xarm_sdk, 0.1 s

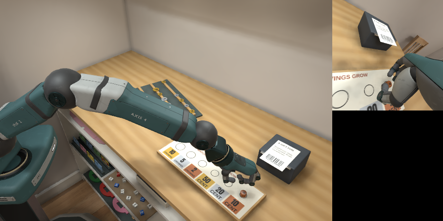R 788 -79 42, 0 0 -100, 99 -13 0, 12, tips 18 28 106, 17 66 108, 6 43 74. Camera 605 -563 694, -3 80 -60, 100 0 -6
arm.set_servo_cartesian([788.4, -78.6, 41.5, 179.8, 0.1, 82.8])
arm.set_gripper_position(105)
arm.move_thumb(17.9, 28.0, 106.1)
arm.move_index(17.3, 66.2, 107.5)
arm.move_middle(6.4, 43.4, 73.8)

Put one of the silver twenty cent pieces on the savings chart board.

arm.set_servo_cartesian([770.4, -36.2, 44.2, 180.1, 0.0, 86.0])
arm.set_gripper_position(104)
arm.move_thumb(17.9, 27.9, 106.1)
arm.move_index(17.4, 65.8, 107.4)
arm.move_middle(6.4, 43.4, 73.2)
